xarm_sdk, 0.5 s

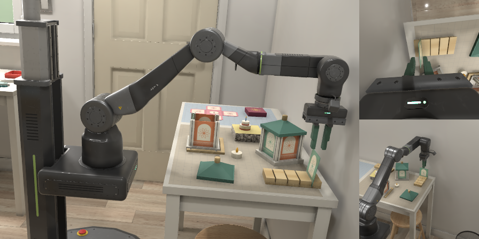R 752 -163 127, 0 0 -100, -100 1 0, 20. Base. Camera 377 -1236 517, -4 95 -30, 100 6 6
arm.set_servo_cartesian([752.2, -163.1, 126.6, 179.7, 0.2, -90.8])
arm.set_gripper_position(156)
base.move(0.0, 0.0, 0.0)

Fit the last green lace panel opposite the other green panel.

arm.set_servo_cartesian([745.4, -162.7, 94.2, 179.8, 0.2, -90.7])
